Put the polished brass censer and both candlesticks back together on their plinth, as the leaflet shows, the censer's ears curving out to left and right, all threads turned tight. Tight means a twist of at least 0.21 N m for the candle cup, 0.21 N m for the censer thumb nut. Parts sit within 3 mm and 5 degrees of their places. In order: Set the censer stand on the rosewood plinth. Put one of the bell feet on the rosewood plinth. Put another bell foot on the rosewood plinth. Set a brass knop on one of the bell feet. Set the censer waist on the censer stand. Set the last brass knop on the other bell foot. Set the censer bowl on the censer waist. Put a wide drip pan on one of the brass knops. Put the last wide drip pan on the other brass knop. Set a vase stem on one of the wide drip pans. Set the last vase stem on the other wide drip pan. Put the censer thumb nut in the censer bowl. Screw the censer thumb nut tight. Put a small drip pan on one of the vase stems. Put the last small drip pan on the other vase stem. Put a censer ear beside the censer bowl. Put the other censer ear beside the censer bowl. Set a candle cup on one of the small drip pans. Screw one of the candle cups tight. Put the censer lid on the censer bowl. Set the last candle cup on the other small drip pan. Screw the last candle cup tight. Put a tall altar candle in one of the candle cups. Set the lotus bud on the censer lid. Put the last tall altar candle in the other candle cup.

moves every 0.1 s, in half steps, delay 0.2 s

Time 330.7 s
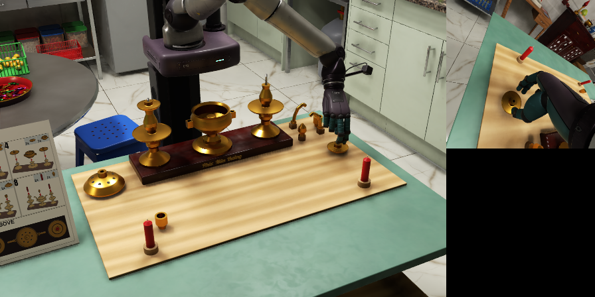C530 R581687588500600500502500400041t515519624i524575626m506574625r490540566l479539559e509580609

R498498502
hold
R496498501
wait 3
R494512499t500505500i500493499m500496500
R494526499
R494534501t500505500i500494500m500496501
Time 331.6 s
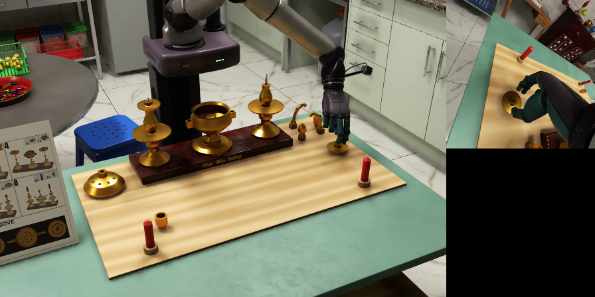C530 R581687588500600500502500400041t515519624i524575626m506574625r490540566l479539559e509580609

R496530501t500504500i500496500m500496500
R498518502t500504500i500496500m500496500
Rt500504500i500495500m500495500
Rt500504500i500495500m500495500
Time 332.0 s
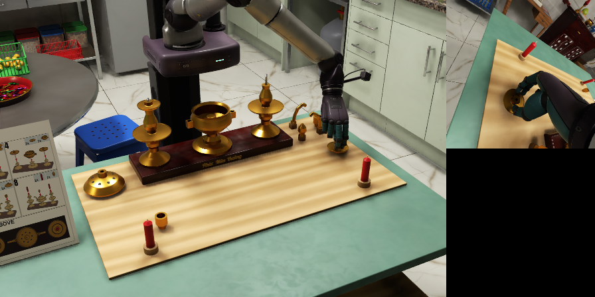C530 R581693588500600500502500400028t515525624i524567625m506569625r490540566l479539559e510584608

Rt501505500i500495500m500495500
Rt501505500i500495500m500495500
Rt500505500i500497500m500495500
Rt500506500i500500499m500495500
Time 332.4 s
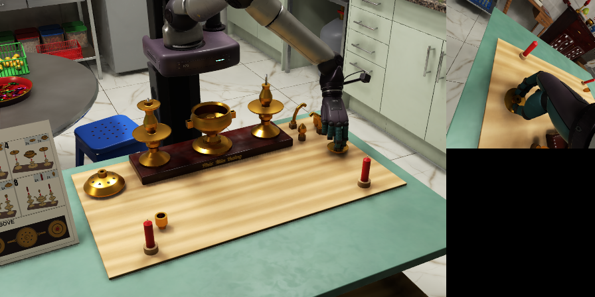C530 R581693588500600500502500400019t515528625i524562626m506563625r490540566l479539559e510584608

Rt500501500m500495500
Rm500495500
Rt501508497i499495499m500498498
Rt501516496i499492499m500496497r500500497l500501498
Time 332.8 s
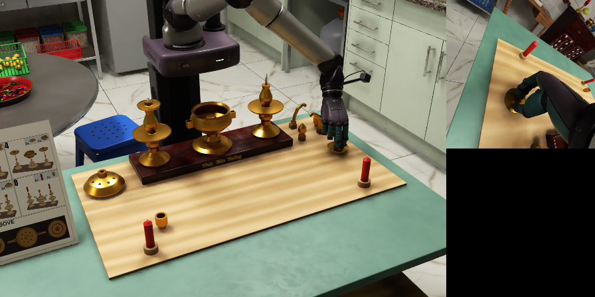C530 R581693588501600500502500400016t515530625i524562625m506559626r490540566l479539559e510584608

R497498504t502522493i499491498m499494496l501500497
R493478503t502520494r500500497
R487454504i498490497m500492497r500500497l501501497
R466426510500506500500t502517494r500500497l501500498
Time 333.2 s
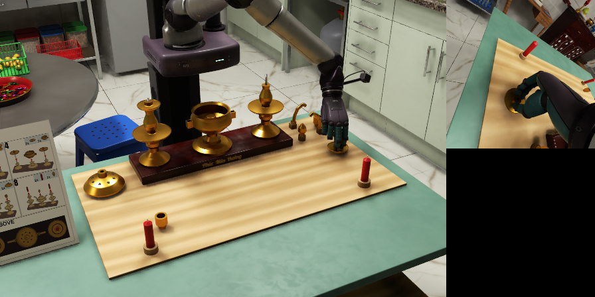C530 R581693588500600500502500400013t514532624i524561626m506558625r490540563l479539557e510583608

R444408519500510500500l500500498e448430509
R429398524500512500500i498489496r500500497l500500498
R426394526500514500500
R426394526500514502500
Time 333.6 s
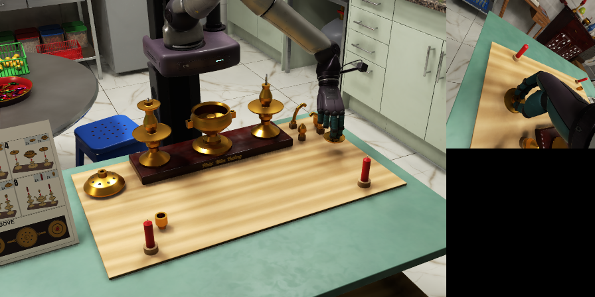C530 R574680590501600500498500400012t514532624i524561626m507558625r490540560l479539554e501571610

R426394526502514502500t503518494r500501498l500501498
R424394525502514502500
R424394525502514500500
R424394525500514500500r499501499l500501499
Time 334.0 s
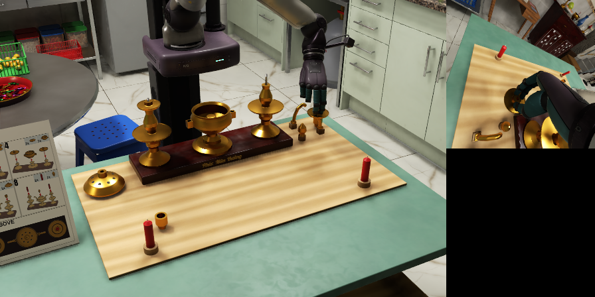C530 R563664594500600500491500400012t514532624i524560626m507558625r490540558l479540553e492560615

R424394527500514500500
R422398529500514502500
R416406530502514502500r500502499l500501500
R405428532502514500500
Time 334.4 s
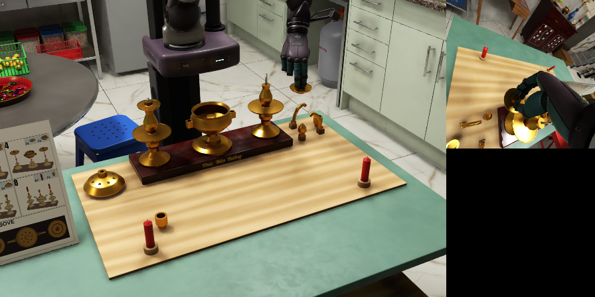C530 R548643598501600500481500402012t515532624i524560626m507558625r490541557l478541551e474542630

R401452533502514500500
R418488528
R448512517500506502500
R474518508
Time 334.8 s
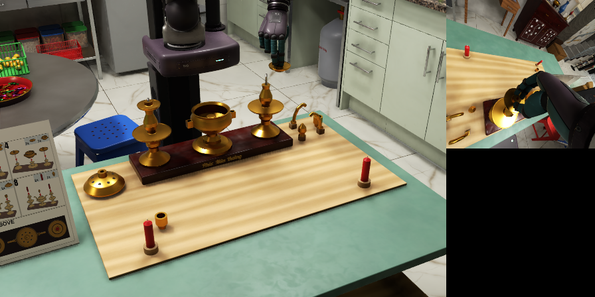C530 R532632604501600500473500404012t515532624i524560626m507558625r490543556l478542551e463533651

hold
hold
hold
Rt504518495m499493497
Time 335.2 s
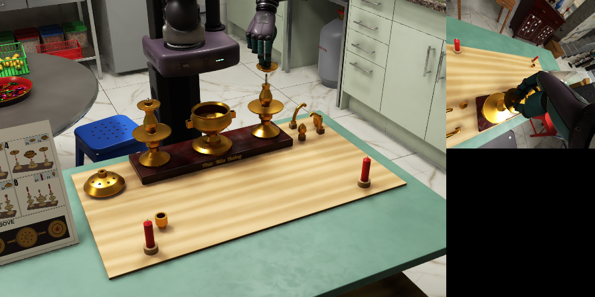C530 R528634605500600500471500404012t515532624i524560626m507558625r490543556l478542551e463532652

R497502504496500497500
R495508505494500497500
R493510505492500497500
R495512503494500497500
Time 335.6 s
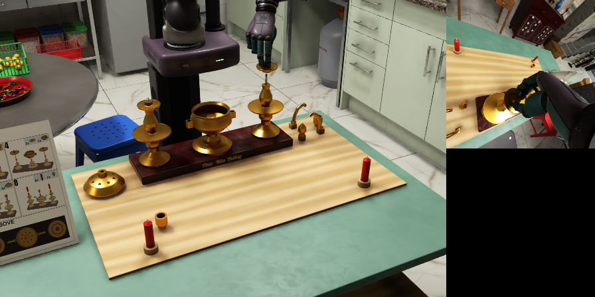C530 R528635606500600499471499404012t516532625i525561626m506557625r490543556l478542551e463532652

R498512502
R498512502
R498510500
R498510500
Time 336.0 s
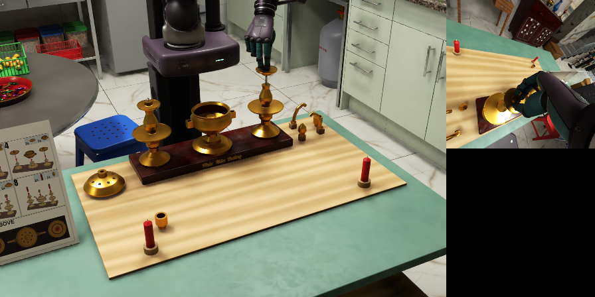C530 R527637606502600496471497404012t516532625i525561626m506557625r490543556l478542551e464533651

R498510502t502518494i497488496m499494497
R498512502
R498512502
R496516501
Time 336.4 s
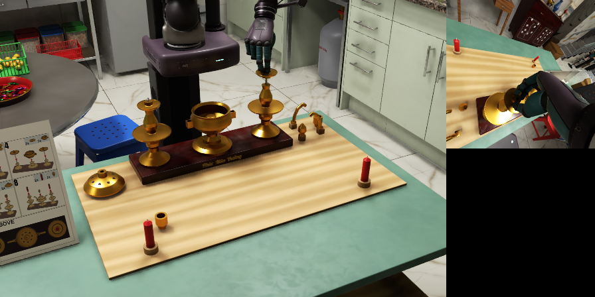C530 R528639606502600496471497404012t515532625i524561626m506557625r490543556l478542551e464533649

R496498501
Rt501518494i499491497
R498496500
hold
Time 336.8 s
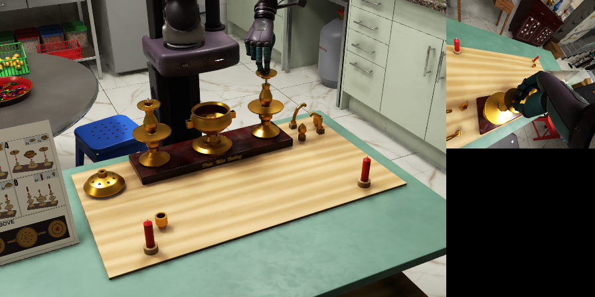C530 R527639606502600496471497404012t515532625i524561626m505557625r490543556l478542551e464533649

hold
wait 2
R496498499
Rt503518494m500493496
R498498500
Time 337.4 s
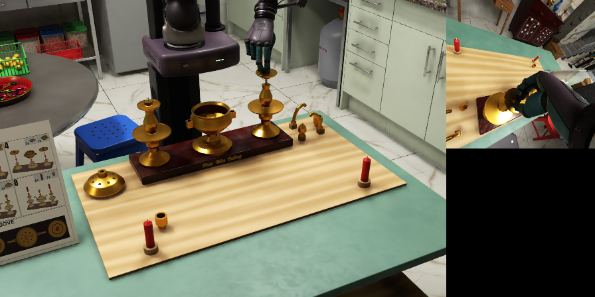C530 R528639606502600496471497404012t514532624i524561626m505558625r490543556l478542551e464533649

hold
R500498502
hold
R497498504
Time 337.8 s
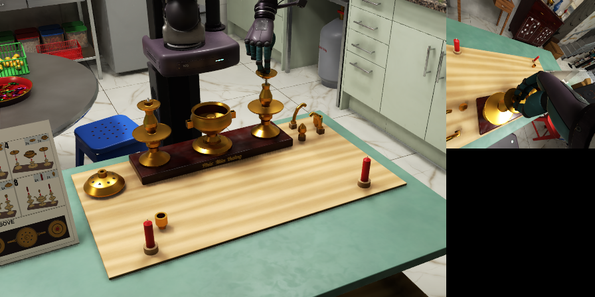C530 R528639606502600496471497404012t515532624i525561626m505557624r490543556l478542551e464533649

R495500503t503518494i497489496m500494497
hold
R494498501
R494498499
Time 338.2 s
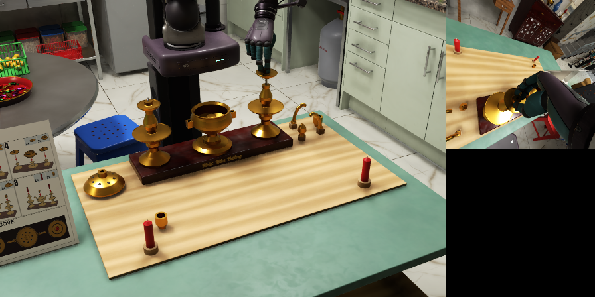C530 R528639606502600496471497404012t515532624i524561626m505557624r490543556l478542551e464533649

R496498499
R498500500
R500502500
R500506500
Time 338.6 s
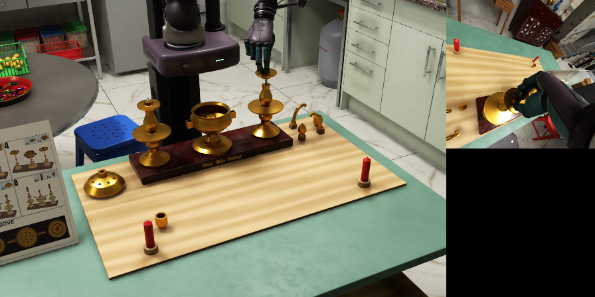C530 R527639606502600496471497404012t516532625i523561626m505557624r490543556l478542551e464533649

R498508502
R498510502
R498510502
R498510502
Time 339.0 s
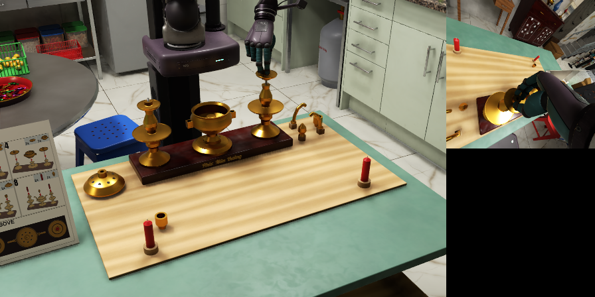C530 R527641606502600496471497404012t516532625i523561626m505557624r490543556l478542551e465534647

R498510502
R498510502
R498512502
R498510502
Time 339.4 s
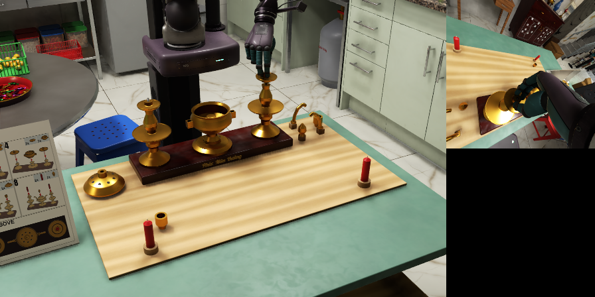C530 R527643606502600496471497404012t516532625i523561626m505557624r490543556l478542551e466535645

R498508502
R498504500
hold
hold
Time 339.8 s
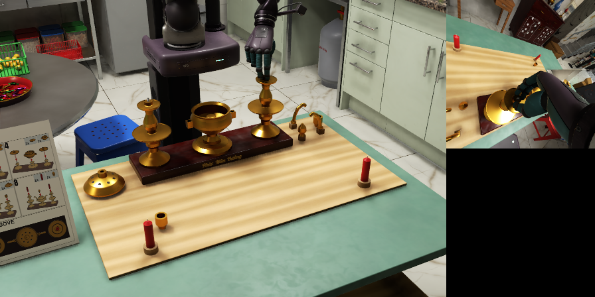C530 R528645606502600496471497404012t516532625i523561626m505557624r490543556l478542551e466535643

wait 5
R498500500t501510497i499494498m500497499
R498498500500502500500t500501500i500499500m500499500
R498484500t500498500i500502500m500502500
R498470502t500496500i500504500m500504500
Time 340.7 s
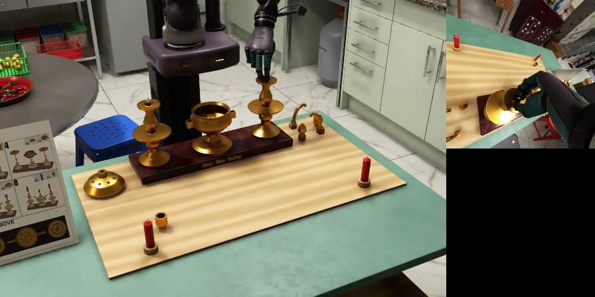C530 R528645606502600496471497404013t515532625i523561626m505557624r490543556l478542551e467536642

R498464502t500492500i500509500m500511500r500499502l500499501
R497468504t500493500i500508500r500497503l501498503
R498480502t500496500i500505500r500498506l501498506
Rm501503501r500499504l500499504
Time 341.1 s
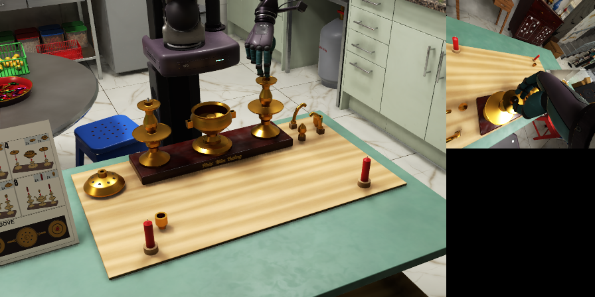C530 R528641606502600496470497405025t515526625i524567626m506564625r490542557l478542551e465534648

Rr500500503
Ri500499500r500500502l500500502
Rr500500502
Rr500500502
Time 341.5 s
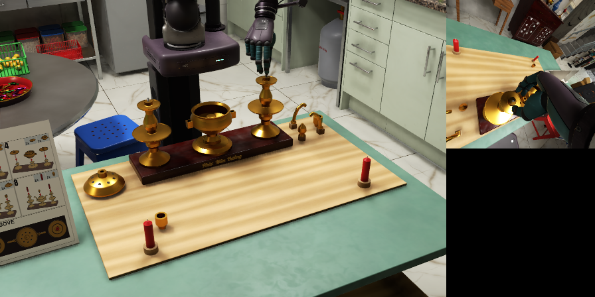C530 R528639606502600496470497405031t515524625i524570626m506570626r490541563l478540557e464533649

Rt500496501i500505501m499496498r500500502
Rt500486502i498517502m499483486r500500502l501499501
Rt500474500i495526500m499476469
Rt500470498i494528498m500478459r500500501
Rt500477496i494521496m501492467l500500501
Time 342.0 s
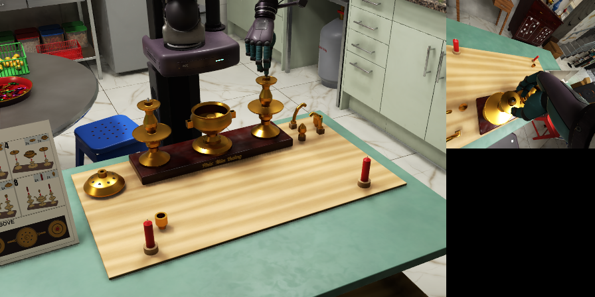C530 R528639606502600496470497405043t515511626i522585628m505553611r490541565l479539558e464533649

Rt500487497i496511497m501500480
Rm501500491r500500501
Rm500499495
R500496502500498500500t500509501i499495501
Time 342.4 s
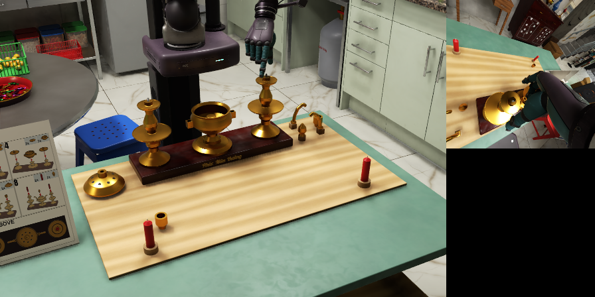C530 R528639606502600496470497405072t515489623i516605624m506545577r490541566l479539559e464533649

R512484512499490504500t500517501i499489501
R530476524500480510500t500516501i500488501
R554486542500470514500t500513500i500487500
R571510555501464518500t500514500i500487500
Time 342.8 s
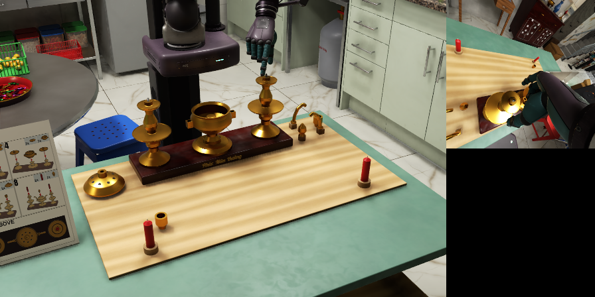C530 R530637608500600496476496403052t515503624i515595625m506544574r490541566l479539559e465533649

R578530563501462518500t500515500i500487500
R577544560501460518500t500514500i500487500
R568556555501460518500i500488500
R559570547501460518500t500501500i500496500r500500499
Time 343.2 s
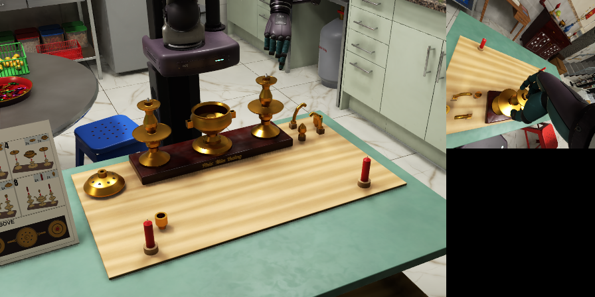C530 R543641617489599495499495400028t515518624i515580625m506544574r490541566l479539559e475538638

R546584539501462518500t500499500i500497500r500499500
R537596531501462518500t500500499i500497500
R530602528501460518500t501508499i501490499m500500498r500500498l500500498
R524602523501462516500t500502500i500498500m500500501r500501500l501500500
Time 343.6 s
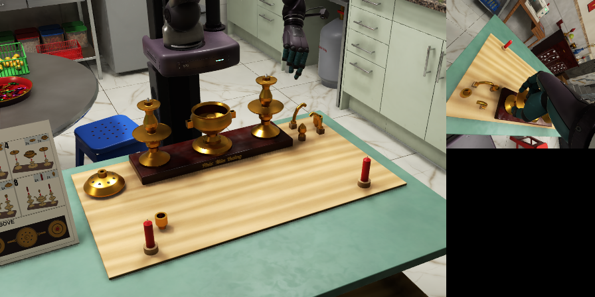C530 R552655625478597492523497403023t515521624i515573625m506543574r490540566l479539559e492548628

R515586517500472512500t501508499i501493499m500500499r500501499l500500499
R508566512t499498501i499503501m500500501r500500501l500500501
R503538507500494502500l500500501
Rt499496501
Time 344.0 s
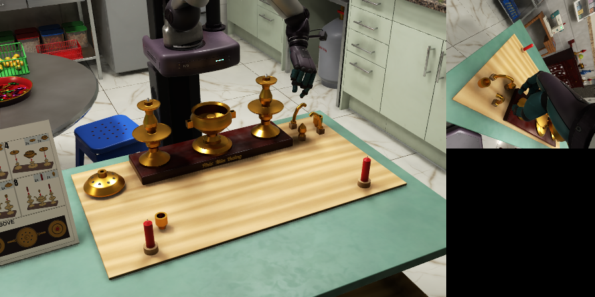C530 R556671628472595487541500409013t516527624i516567625m506543573r490541565l479539559e504559623

Ri500501500
hold
hold
R496520501t500506500i500494500
R496540501e523532486
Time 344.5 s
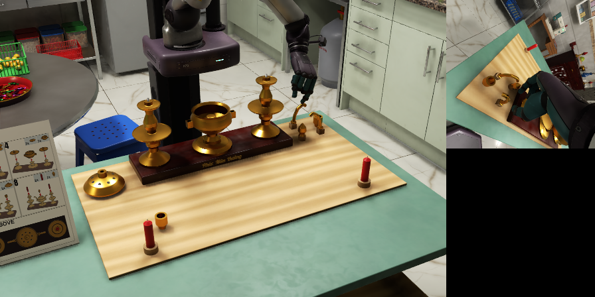C530 R556673628472595487542500409019t515523625i515571626m506543574r490540566l479539560e506560623

R496552501t500506500i500494500e529542483
R496546499t500505500i500494500
R498530502t500504500i500494500
Rt500504500i500494500
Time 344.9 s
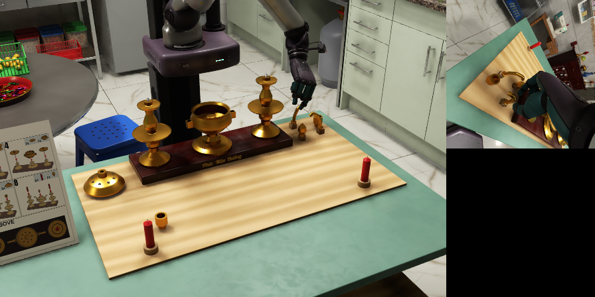C530 R556681628471595487542500409009t515530625i515564626m506543574r490540566l479539560e510566620

Rt500505500i501493500
Rt500505500i501494500
Rt500505500i501493500
Rt500504499i501495498
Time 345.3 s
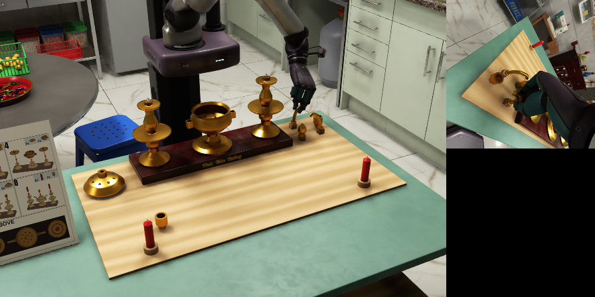C530 R556683628472595487542500409001t515534625i516558626m506543574r490540566l479539560e511568620

Rt501509497i502489496m500500498r500500498l500500498
Rt502514494i503485493m500500497r500500497l501500497
Rt501515494m500500497
R498496500t501516494i502484494m500500497r500500497l501501497
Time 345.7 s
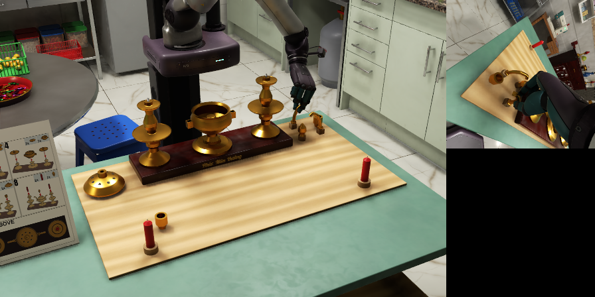C530 R556683628472595487542500409000t515535625i517556626m506543572r490540564l479539558e511568620

R498482500t501516495m500500497r500500497
R498468502m500500497l500500498
R498456502t502515495m500500497r500500497l500500498
R498452502
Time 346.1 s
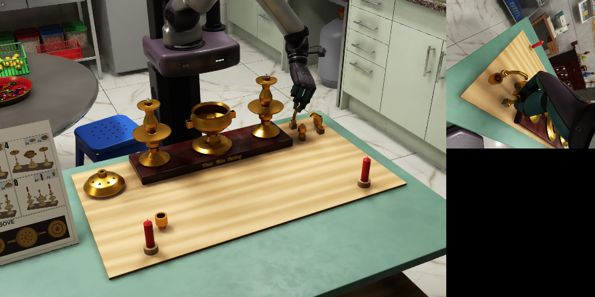C530 R556681628472595487542500409000t515535624i516556626m506543569r490540561l479540555e510566620

R498454502m500500497r500501497l500501498
R496462501
R496476501
Rm500501498r499501498l500501498
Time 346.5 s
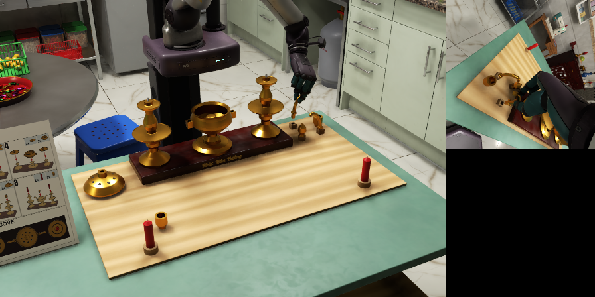C530 R556673628472595487542500409000t515535624i516556626m506544566r491541558l479540553e505560622

R498496500
hold
Rm500501499r500502499
R496494501
R479476504500500498500
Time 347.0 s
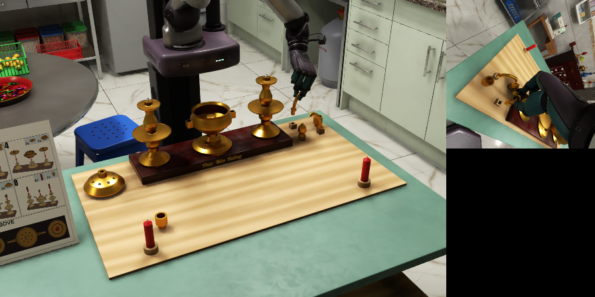C530 R556672628472595487542500409000t515535624i516556626m506545564r490542556l478541551e504560623

R456452508
R430430514
R412418515501500496500
R399414507e369412564
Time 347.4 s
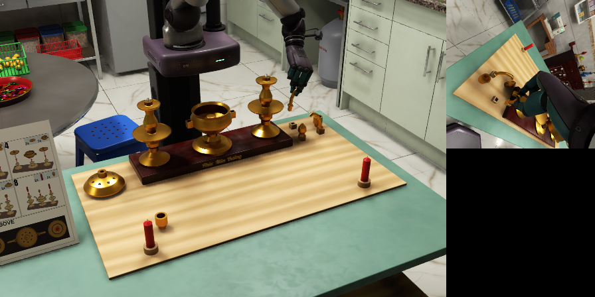C530 R551667629472595487542500409000t515535624i516556626m506546563r490543556l478541551e500556624

R395420494503500496500
R407436484
R425454477
R437464475e427452635
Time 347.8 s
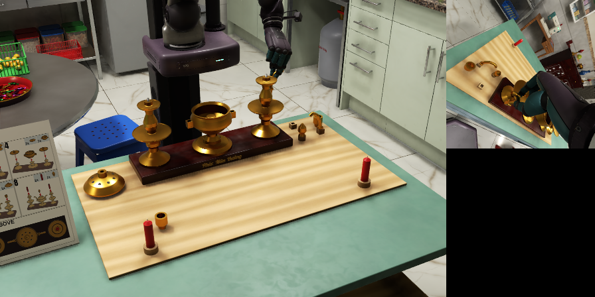C530 R532651629475596488542500409000t515535624i516556626m506546563r490543556l478541551e472537640

R442468471e457458687
R446472472e493472726
R452476471500500498500e516496710
R457478468e519510658
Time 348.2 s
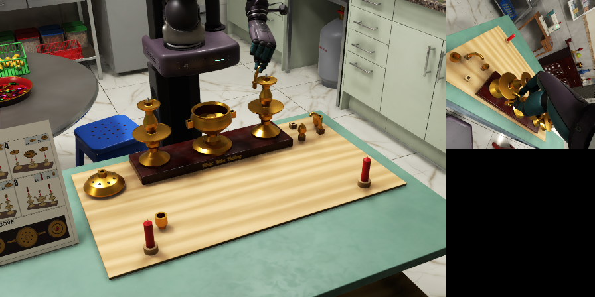C530 R522645624475596489542501409000t515535624i516556626m506546563r490543556l478541551e463530669

R460476464e506514603
R453480447501500496500e495506542
R443488421e494498489
R445504397501498496500
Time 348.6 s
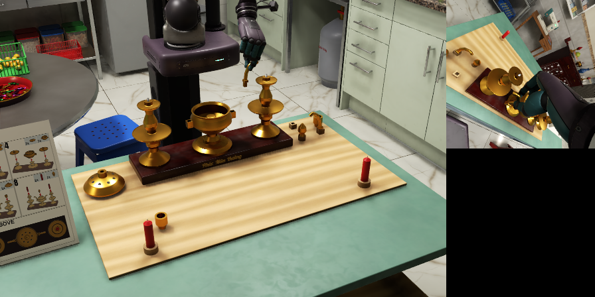C530 R514642617476596489542500409000t515535624i516556626m506546563r490543556l478541551e465531691

R453520384
R468534403500500498500
R481540434
R491532468
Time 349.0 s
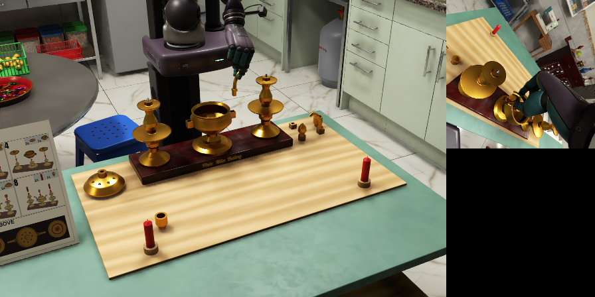C530 R506644599478597490543501409000t515535624i516556626m506546563r490543556l478541551e463529674

R498518489
Rt503516495
hold
hold
